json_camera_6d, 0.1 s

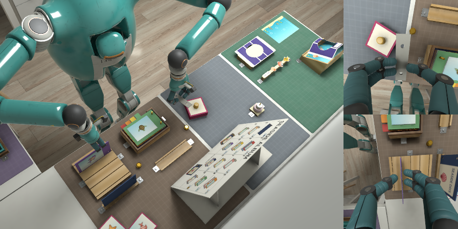R -277 102 1149, 7 42 91, 65 67 -36, 12, tips 0 -15 146, 12 14 147, -12 14 146. L 35 -67 1315, 6 57 82, -70 61 -37, 18, tips 0 19 130, 12 -16 131, -12 -16 131. Base. Camera 2016, 6 -49 -87
{"right": {"position": [-0.277, 0.102, 1.149], "rotation": [0.759, -0.611, 0.223, 0.647, 0.674, -0.357], "gripper": 0.012, "thumb": [0.000, -0.015, 0.146], "index": [0.012, 0.014, 0.147], "middle": [-0.012, 0.014, 0.146]}, "left": {"position": [0.035, -0.067, 1.315], "rotation": [0.716, 0.550, -0.431, -0.696, 0.614, -0.372], "gripper": 0.018, "thumb": [0.000, 0.019, 0.130], "index": [0.012, -0.016, 0.131], "middle": [-0.012, -0.016, 0.131]}, "base": [0.000, 0.000, 0.000]}

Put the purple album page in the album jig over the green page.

{"right": {"position": [-0.277, 0.102, 1.149], "rotation": [0.759, -0.612, 0.222, 0.647, 0.674, -0.357], "gripper": 0.012, "thumb": [0.000, -0.015, 0.146], "index": [0.012, 0.014, 0.147], "middle": [-0.012, 0.014, 0.146]}, "left": {"position": [0.001, -0.047, 1.310], "rotation": [0.699, 0.593, -0.399, -0.715, 0.593, -0.370], "gripper": 0.003, "thumb": [0.000, 0.013, 0.126], "index": [0.012, -0.011, 0.128], "middle": [-0.012, -0.010, 0.128]}, "base": [0.000, 0.000, 0.000]}
